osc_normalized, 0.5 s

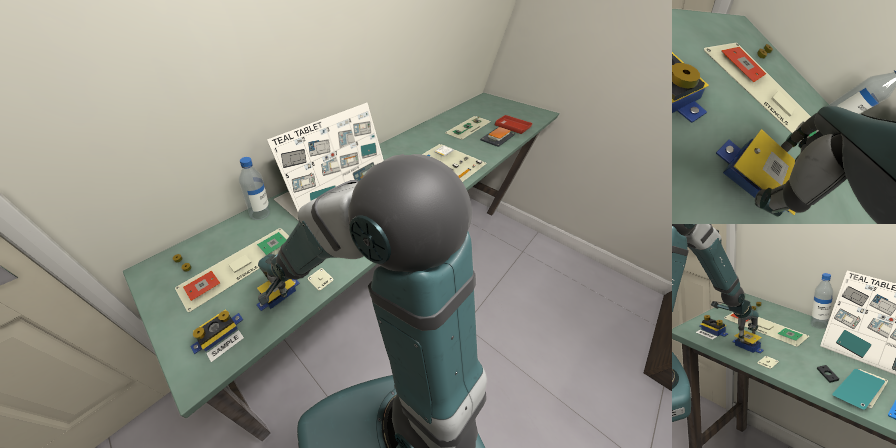R 457 221 50, 1 -1 -100, 88 47 0, 38, tips 15 9 124, 15 81 125, 6 44 69. Base. Camera 19 154 693, 69 -17 -70, -23 -97 0

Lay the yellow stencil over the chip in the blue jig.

[0.000, 0.001, -0.099, 0.000, 0.000, 0.000, 0.52, 0.000, 0.000, 0.000, 0.000, 0.000, 0.000, 0.000, 0.000, 0.000, 0.000, 0.000, 0.000]
